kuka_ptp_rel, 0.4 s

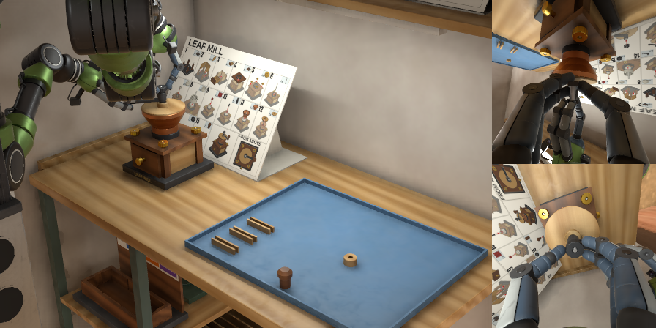R joints -50 51 57 -32 -89 -123, 556 273 235, -5 1 -100, -98 20 5, 24, tips 0 -21 144, 12 20 146, -12 20 146. L joints 38 -11 125 38 -62 -152, 496 327 198, 59 -57 -57, 70 71 0, 4, tips 0 13 145, 12 -7 146, -12 -9 145. Torso joints 713. Base. Camera -564 -1135 880, 64 64 -44, 70 -72 -3

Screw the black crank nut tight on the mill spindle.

R: PTP_REL {A1 1.92, A2 -2.51, A3 4.56, A4 14.17, A5 6.14, A6 -24.01}
R: GRIP(2.4)
R: SET_thumb({thumb_x 0.0, thumb_y 15.9, thumb_z -5.7})
R: SET_index({index_x 0.0, index_y -12.4, index_z -4.5})
R: SET_middle({middle_x 0.0, middle_y -13.0, middle_z -4.7})
L: PTP_REL {A1 0.12, A2 0.03, A3 -0.09, A4 0.13, A5 -0.03, A6 -0.11}
L: GRIP(0.0)
